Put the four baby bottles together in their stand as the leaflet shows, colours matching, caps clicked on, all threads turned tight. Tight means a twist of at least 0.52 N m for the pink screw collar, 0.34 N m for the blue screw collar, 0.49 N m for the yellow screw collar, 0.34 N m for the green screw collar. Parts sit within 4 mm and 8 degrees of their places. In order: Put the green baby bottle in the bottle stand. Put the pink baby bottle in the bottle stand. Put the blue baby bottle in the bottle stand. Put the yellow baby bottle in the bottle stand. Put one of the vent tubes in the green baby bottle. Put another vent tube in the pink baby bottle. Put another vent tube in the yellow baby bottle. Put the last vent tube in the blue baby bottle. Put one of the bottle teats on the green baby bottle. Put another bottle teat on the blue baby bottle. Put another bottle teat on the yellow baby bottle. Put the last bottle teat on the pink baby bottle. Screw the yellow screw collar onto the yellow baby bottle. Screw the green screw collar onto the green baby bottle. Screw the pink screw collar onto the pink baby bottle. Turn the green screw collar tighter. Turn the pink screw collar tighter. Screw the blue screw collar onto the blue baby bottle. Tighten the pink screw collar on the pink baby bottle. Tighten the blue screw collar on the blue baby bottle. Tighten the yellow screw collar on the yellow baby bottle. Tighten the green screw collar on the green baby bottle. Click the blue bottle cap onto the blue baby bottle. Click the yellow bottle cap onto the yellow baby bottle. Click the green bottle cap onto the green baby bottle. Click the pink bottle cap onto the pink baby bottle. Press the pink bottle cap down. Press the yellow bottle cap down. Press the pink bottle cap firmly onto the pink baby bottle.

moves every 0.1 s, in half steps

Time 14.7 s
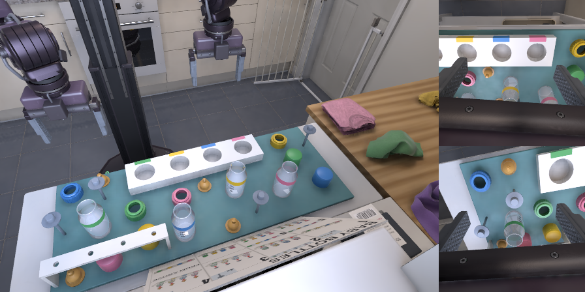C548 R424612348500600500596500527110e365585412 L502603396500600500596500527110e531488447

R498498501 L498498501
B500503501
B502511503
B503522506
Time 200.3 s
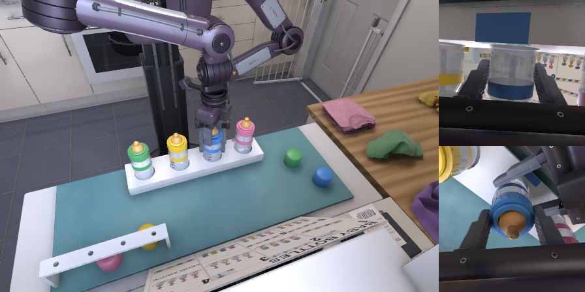C548 R501638377500600499547501588053e435542360 L501652375504540408600500504054e562606473

R497500503502572501500e499518498
R499500504502536501500 L501498496498494499490
L502498499498494499490
L502498499498492499490
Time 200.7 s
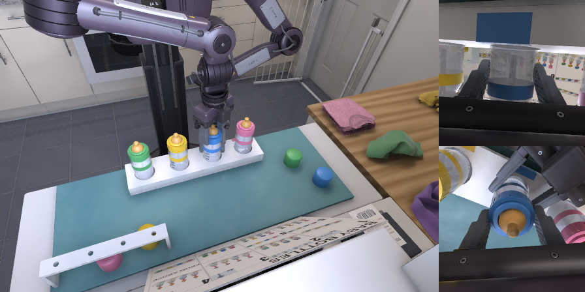C548 R501638377499600499564501577053e435544359 L501652375504539408600500504054e562607473

hold
hold
hold
hold
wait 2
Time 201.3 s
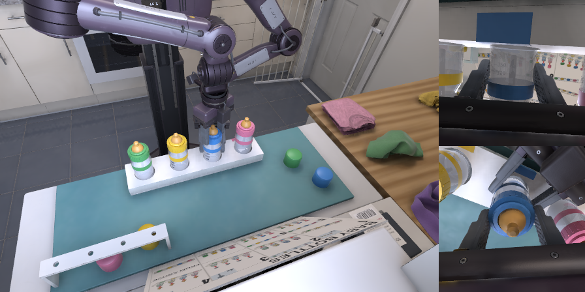C548 R501638377499600499565501576053e435544359 L501652375505539408600500505054e561608473

R497502503501504498513 L501498498500496500522
hold
hold
hold
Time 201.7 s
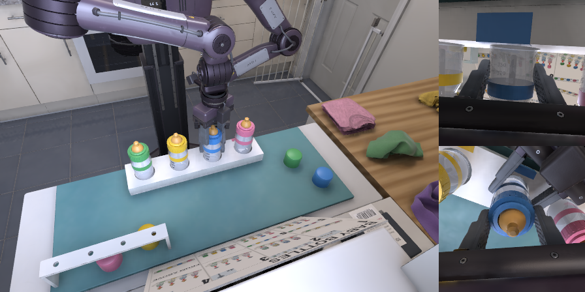C548 R501638377500600499566501575053e435544359 L501652375505539408600500506054e561608473

hold
hold
hold
hold
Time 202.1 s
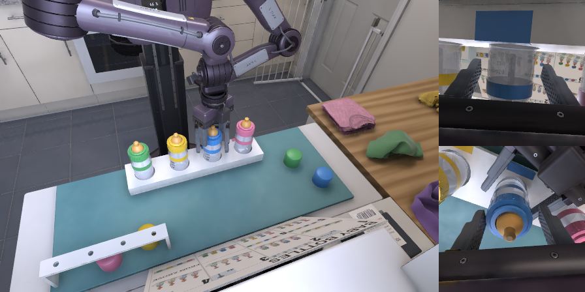C548 R501639377500600500566500575066e435544359 L501651375506539408600500507076e561608473

R498494501500492500500e503486503 L498500508
R498490501500476500500e505468506 L496500520
R499482502500454500500e506460508 L496498536
R498474501500432500500e505460510 L495498553
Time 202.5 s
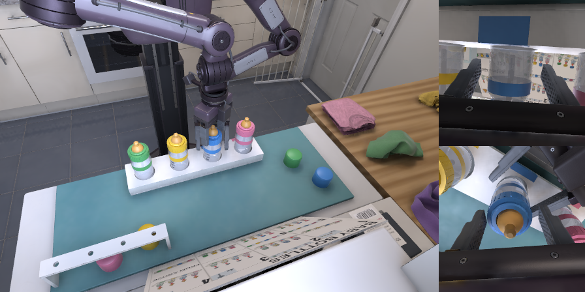C548 R501637377500600500551500586066e436538360 L501652379506539408600501507076e561608475

R498470501500414500500e500462508 L491498560
R498466501500402500500e502454513 L488498557
R496462501500396500500e502452515 L482500541
R496462501500394500500e497462512 L475500520
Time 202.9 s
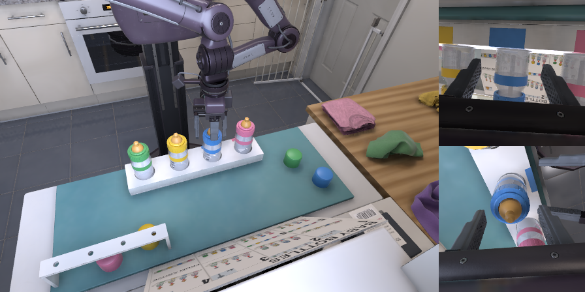C548 R501629377500600500481500598066e435528363 L499652390506539408600500507076e560608481

R494464500500394500500 L461498497e462528510
R488466497500394500500 L440500483e440542507
R479472494500396500500 L428500477e424548503
R471482492500398500500 L422498473e420544495
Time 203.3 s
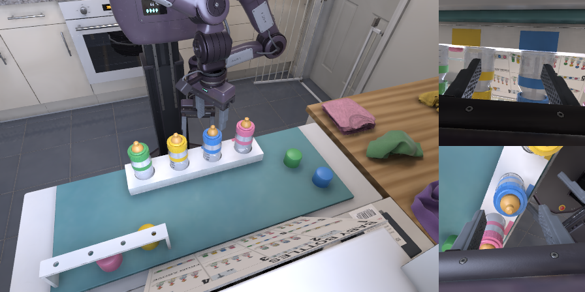C548 R499623377500600500416500554066e433519366 L487652387507539408600500507076e548616482

R468490489500396500500 L431498472e430534482
R466496488500394500500 L451498469
R466498488500394500500 L472500459
R465498490500394500500 L488500442500500500500
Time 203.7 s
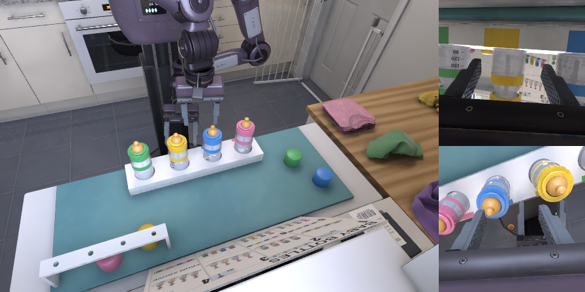C548 R492621374500600500403500477066e428512368 L476652379507539408600500507076e536622478

R465498490500394500500e483468516 L497498439
R466500488500392500500e486466519 L502498444
R466500488500392500500e488470519 L504498457
R465500490500394500500e481482509 L502498473
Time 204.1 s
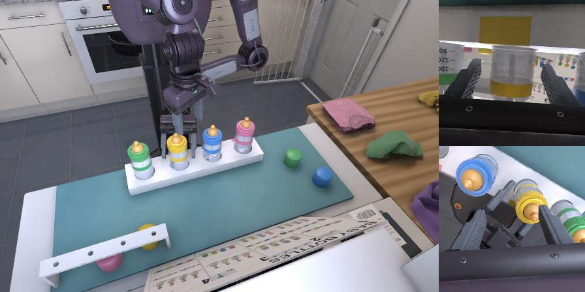C548 R485622371500600500450500413066e424505372 L476652367507539408600500508076e534623471

R465502490498394499500e471502492 L500498487
R467506490500394500500e467518478
R471514492500396500500e472530473
R481524494500396500500e484532475
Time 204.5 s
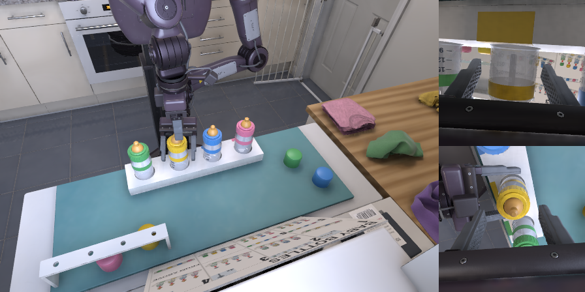C548 R478623368500600500528500404066e417507369 L476652365507539408600500507076e534623470

R490532497500396500500e500530479
R496534499498394499500e507530483
R499534502498394499500e508534481
R499534504499394502500e517522490
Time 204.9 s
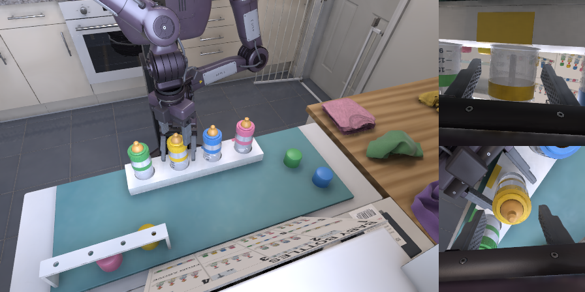C548 R476631368500600500589500453066e418514364 L476652365507539408600500507076e534623470

R499532504499402502500
R499526502500416500500
R502518501500438500500
R499510502500462500500
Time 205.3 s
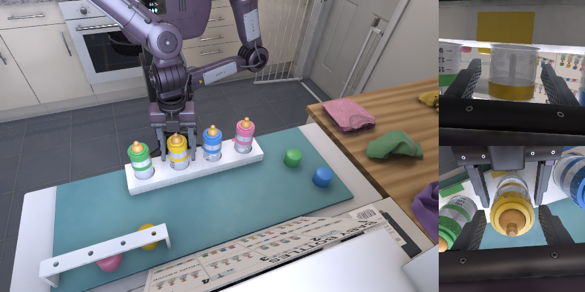C548 R476637368500600500599500515066e423514365 L476651365507539408600500507076e534623470

R499506502500480500500
hold
hold
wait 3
L502498501
